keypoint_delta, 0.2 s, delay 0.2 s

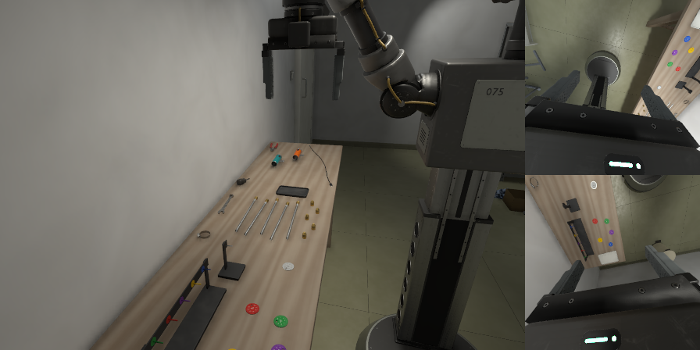R 69 85 566, 0 100 0, 96 0 -28, 110. L 466 122 418, 0 100 0, -96 0 28, 110. Camera 675, -1 40 92, 100 3 0

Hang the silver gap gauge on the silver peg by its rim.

R500459500 L500459499
